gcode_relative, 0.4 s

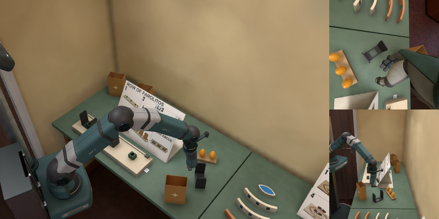R 641 -66 141, 19 57 -80, -26 -76 -60, 29, tips 15 25 125, 24 69 125, 7 69 126. Base. Camera 42 -846 1451, 35 61 -70, 88 -48 2

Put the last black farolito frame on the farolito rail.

G91 G1 X11.4 Y-81.1 Z-8.6 A0.0 B0.1 C-9.2 S29.2
